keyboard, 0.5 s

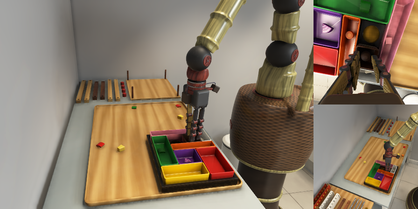R 143 448 789, 0 100 0, -43 0 90, 29. Base. Camera 1379, 1 39 92, 100 -3 0

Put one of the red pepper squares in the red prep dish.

> r7 w6 z5
